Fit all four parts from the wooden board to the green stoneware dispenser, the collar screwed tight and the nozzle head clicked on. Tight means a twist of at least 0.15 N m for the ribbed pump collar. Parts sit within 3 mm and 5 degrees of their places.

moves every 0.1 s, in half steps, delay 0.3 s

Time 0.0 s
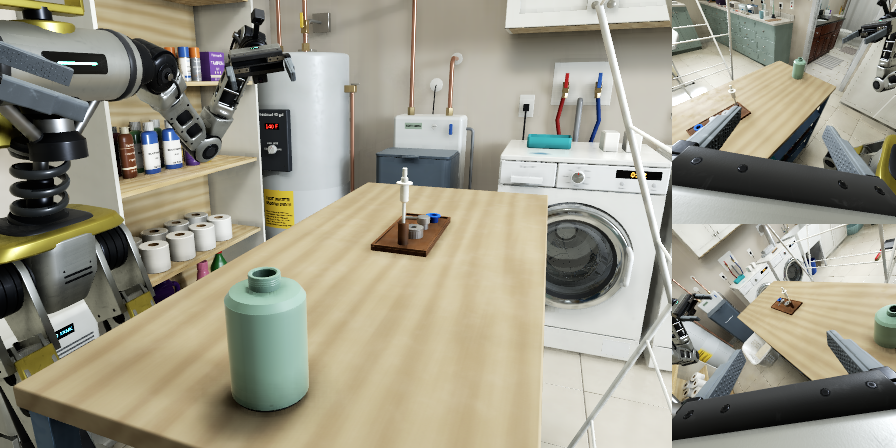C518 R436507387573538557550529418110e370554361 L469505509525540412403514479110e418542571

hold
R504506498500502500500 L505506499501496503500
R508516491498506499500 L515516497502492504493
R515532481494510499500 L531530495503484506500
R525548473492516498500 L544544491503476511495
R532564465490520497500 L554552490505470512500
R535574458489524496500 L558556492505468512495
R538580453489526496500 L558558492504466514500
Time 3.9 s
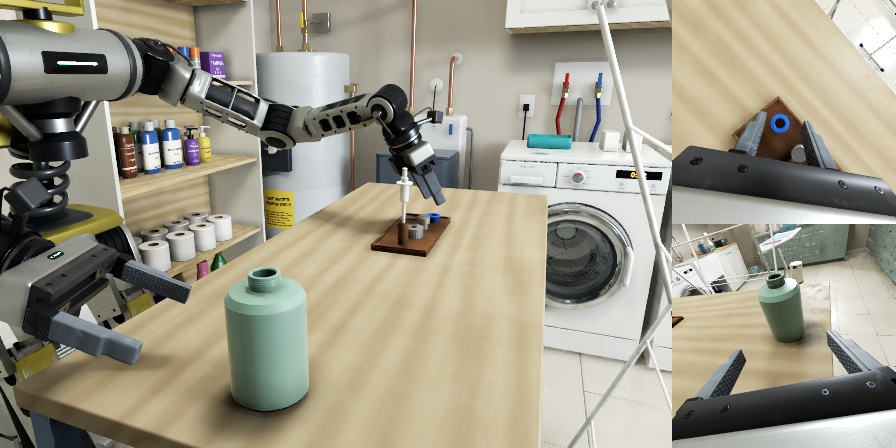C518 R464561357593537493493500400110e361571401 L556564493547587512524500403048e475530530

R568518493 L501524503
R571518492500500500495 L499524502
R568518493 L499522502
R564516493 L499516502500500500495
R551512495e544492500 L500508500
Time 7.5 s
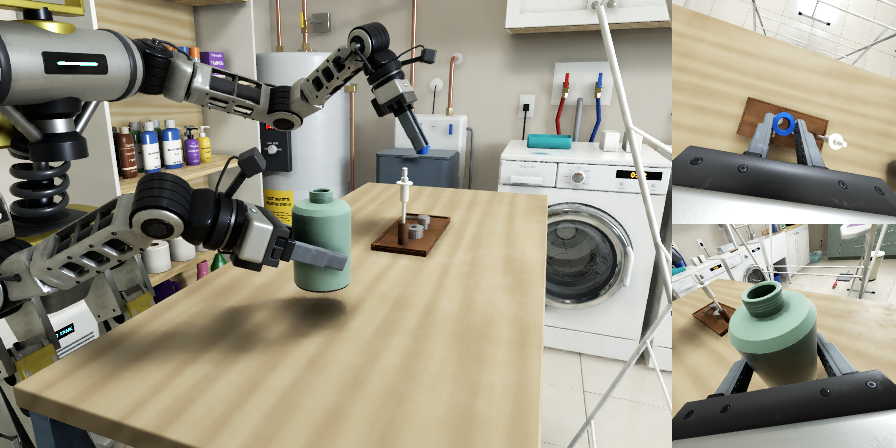C518 R505559404586538535538500407076e394566403 L545535480546587483465500406029e477520537

R519508592500476500500e528486500 L434490426499532502500
R513520574501478498500e521488491 L433490427499534502500
R505532540501484498500e510494490 L433492427500534500500
R500534512500490500500 L434494430500532500500
R498530499500494500500 L442502437500532500500
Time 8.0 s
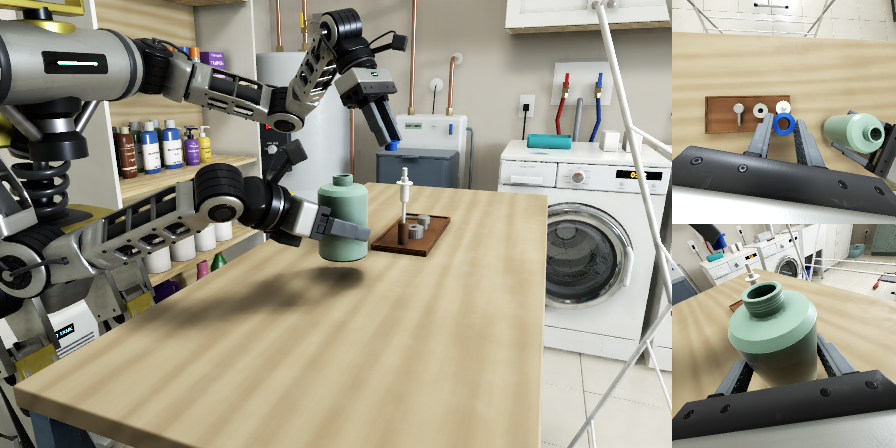C518 R511560432576538553557500418076e402563408 L528531460538587470438500422029e478521531

R498518499 L450514446500532500500
R498508499 L465532461499530502500
L476546477499526502500e489530499
L489546491500518500500e488530505
L497532498498512499500
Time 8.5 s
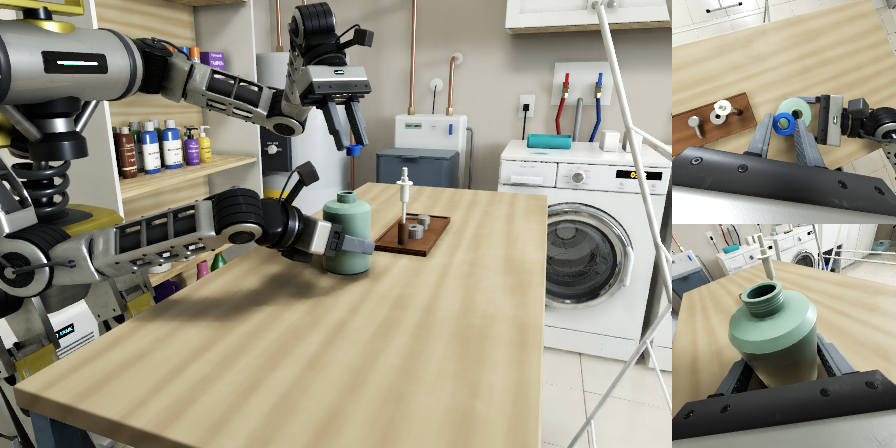C518 R512568438571537560565500424076e403562406 L511531443527587460417500445029e479522523

L500516500
L500504500500502500500
hold
L500500500
L501500498
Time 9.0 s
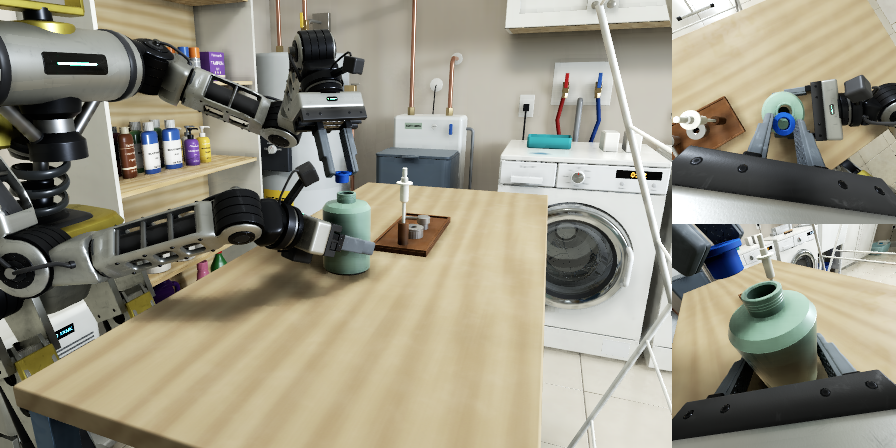C518 R512568438571537560565500424076e403563406 L508541439520587455409500459029e477528524

L506502490
L508506482
L506512481
L505514482
L503516490
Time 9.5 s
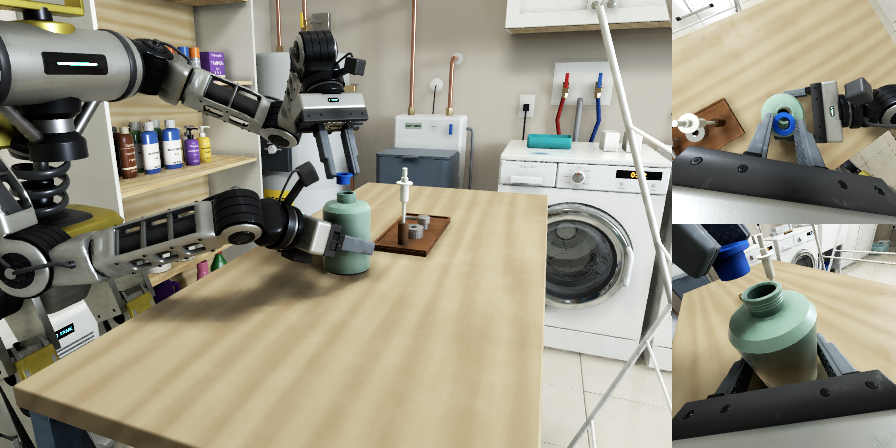C518 R512568438571537560565500424076e403563406 L509541438520587456409500459029e477528523

L501516498
L502516501
L500514500
L500510500
hold
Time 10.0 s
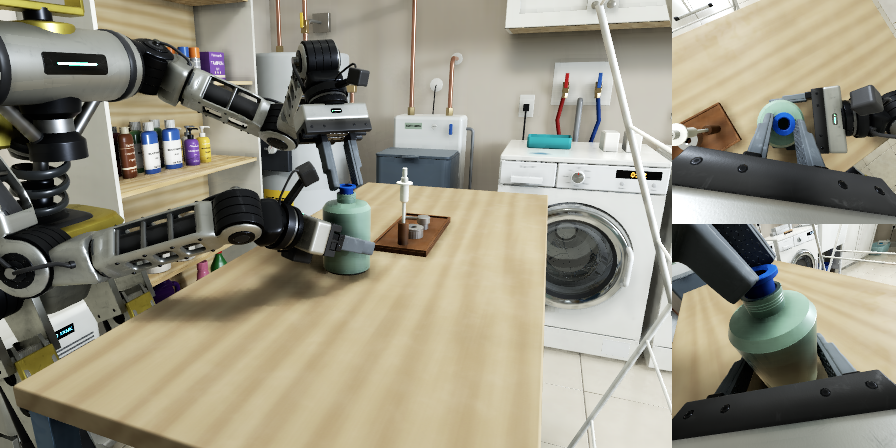C518 R512568438571537560565500424076e403563406 L510545435520587456409500459029e477529520

hold
L502502501502500501515
L502500501502498501513
L500488500500494500500
L502474504500490500500
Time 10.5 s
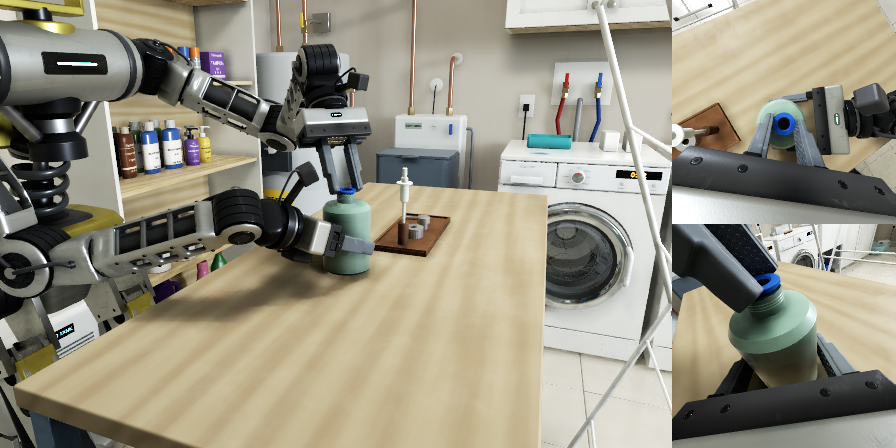C518 R512568438571537560565500424076e403563406 L510546435520587455409500459030e477530521

L519464515502480501500
L537460533502472501496
L553466549502468501500
L562474556503466502500
L566476558503466502500
